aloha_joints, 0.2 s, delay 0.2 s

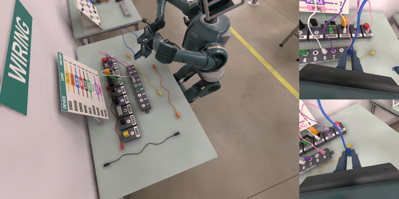R joints 99 52 -103 136 -142 79 92, 472 -165 961, 78 2 -63, 1 -100 -1, 15. L joints 121 15 -118 117 -121 69 111, 490 25 974, 73 -1 -69, -1 -100 1, 15. Torso joints 333. Base. Camera 382 793 1740, 3 -47 -88, -100 3 -5
[2.106, 0.269, -2.064, 2.046, -2.103, 1.211, 1.941, 0.14, 1.721, 0.903, -1.799, 2.365, -2.485, 1.374, 1.605, 0.14, 0.333, 0.000, 0.000, 0.000]

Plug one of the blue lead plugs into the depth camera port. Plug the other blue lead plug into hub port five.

[2.106, 0.268, -2.064, 2.046, -2.103, 1.211, 1.940, 0.00, 1.721, 0.904, -1.800, 2.366, -2.485, 1.374, 1.605, 0.00, 0.333, -0.015, 0.056, 0.114]
